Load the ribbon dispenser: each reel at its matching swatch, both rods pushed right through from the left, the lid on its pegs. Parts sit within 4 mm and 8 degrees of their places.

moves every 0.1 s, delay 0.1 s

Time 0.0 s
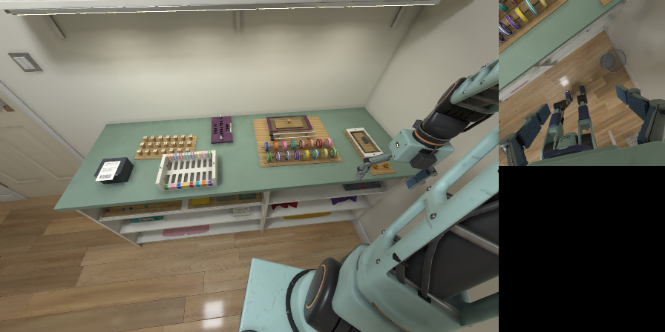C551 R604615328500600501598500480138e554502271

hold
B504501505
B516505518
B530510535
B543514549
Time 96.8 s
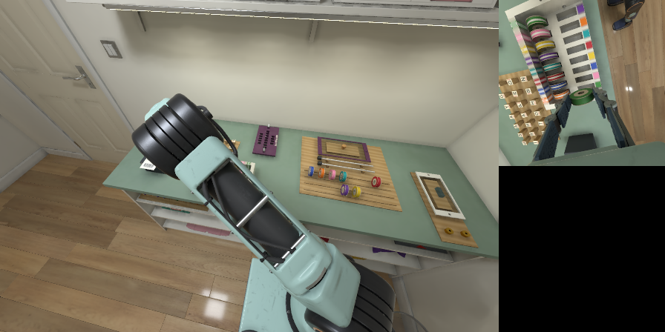C551 R440655370501599510482510402052e476544295

hold
hold
hold
R499508499
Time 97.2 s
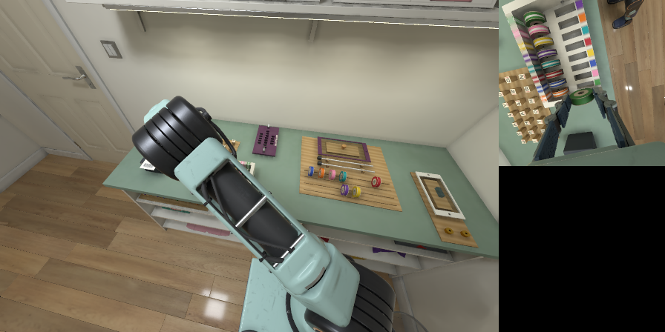C551 R440655370501599510482510402052e476544295

R499516498
R499523498
R500524499
R500521500
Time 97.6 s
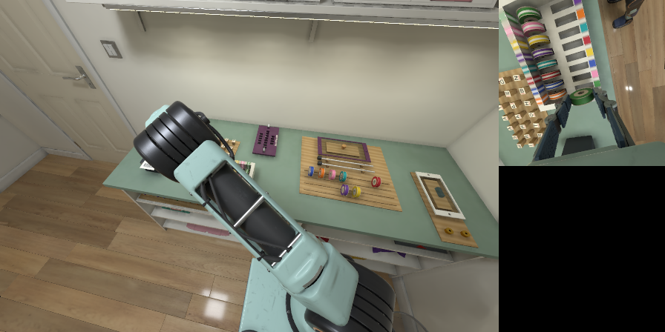C551 R440663369501599510482510402052e474548297

R500516500
R500512500
R501510500
R500511500
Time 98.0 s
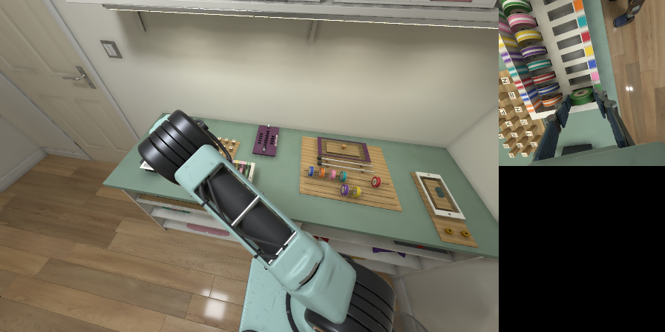C551 R440670370501599510482510402052e473552298

R500512500
R500509500
R500505500500500500510
R500502500500500500507
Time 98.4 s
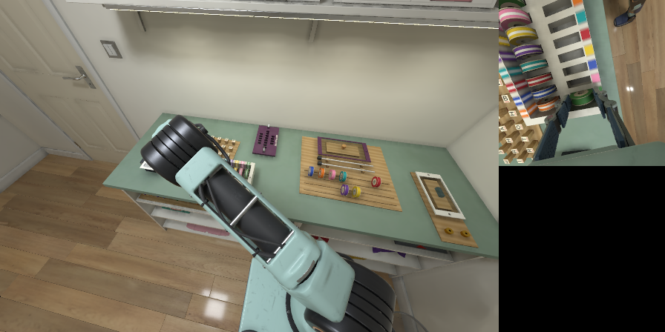C551 R440674369501599510482510402052e472554299

R500500500
hold
hold
hold
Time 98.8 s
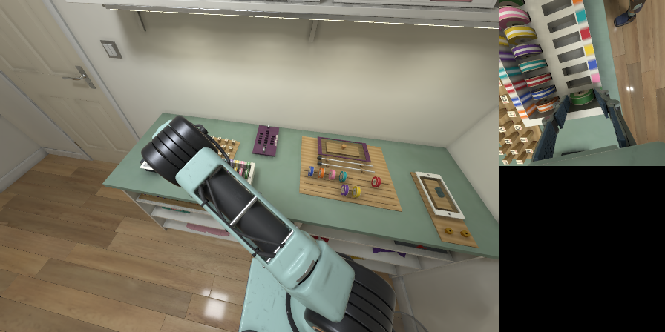C551 R440674370501599510482510402059e472554299

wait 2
R500484500
R501467500500500500507
R508457500
R519458501
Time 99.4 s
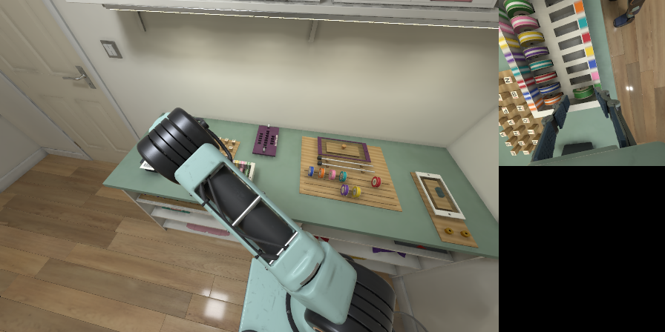C551 R441662370501599511482511402066e475546297

R534471503
R547487504
R553496504499501499500
R554499503
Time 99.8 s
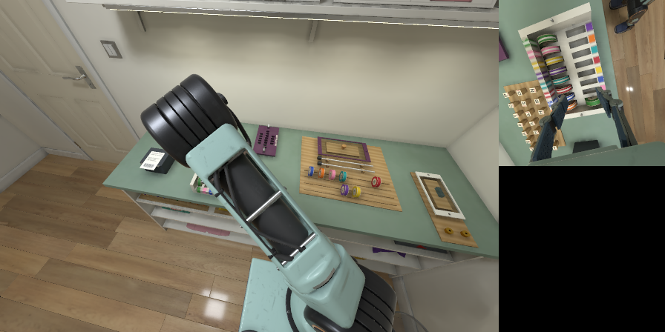C551 R460654371501599511481511402066e484535296

R554501503
R555501503499500500500
R555501504
R554500504
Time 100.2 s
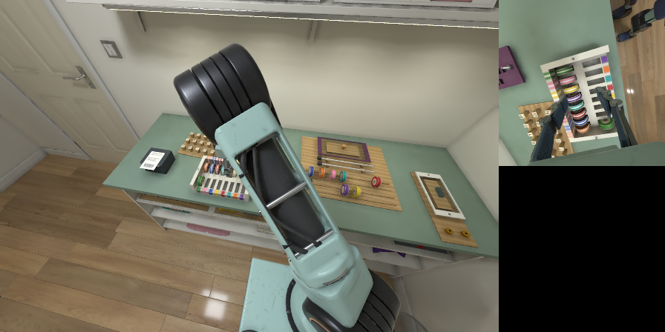C551 R484654373500599510481510402066e495528301

R554500503499501499500
R555500503
R555501503
R554501504
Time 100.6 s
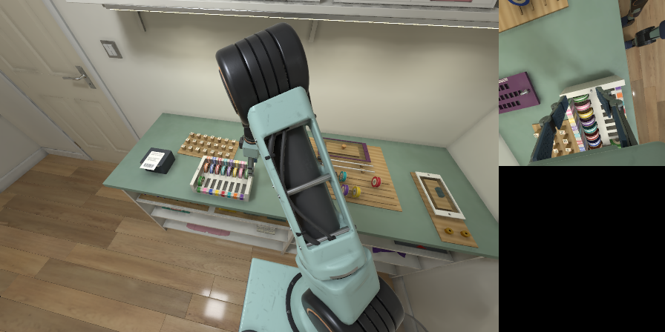C551 R509655375501600509481509402066e507525305

R554501503499500500500
R554501503
R555501504
R553500504500501499500
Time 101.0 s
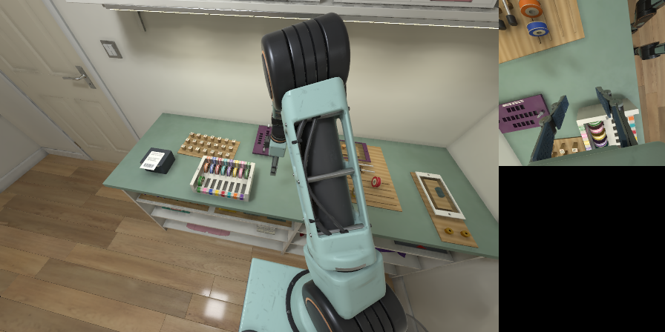C551 R532655377501600509481509402066e519524310

R554500503499501499500
R554501503
R555501504
R554501504500501500500
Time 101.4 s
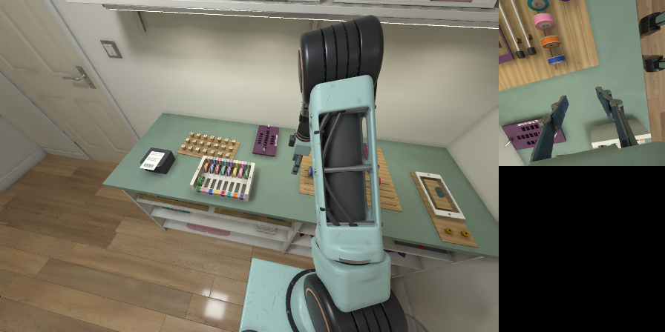C551 R557655379501600508480508402066e532526314

R553502504
R553504503
R554507503
R553511503
